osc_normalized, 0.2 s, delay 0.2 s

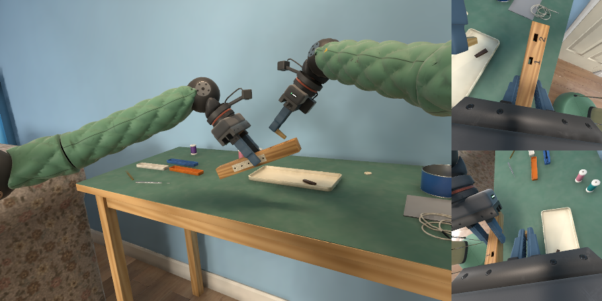R 890 26 185, -9 63 -77, 99 10 -3, 5. L 788 31 125, 11 -63 -77, -98 -18 0, 30. Camera 165 -311 328, 80 55 -24, 55 -83 -9

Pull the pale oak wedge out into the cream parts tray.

[0.156, 0.018, -0.232, -0.325, -0.038, -0.044, 1.00, 0.001, 0.002, -0.002, 0.000, 0.000, 0.001, 1.00]
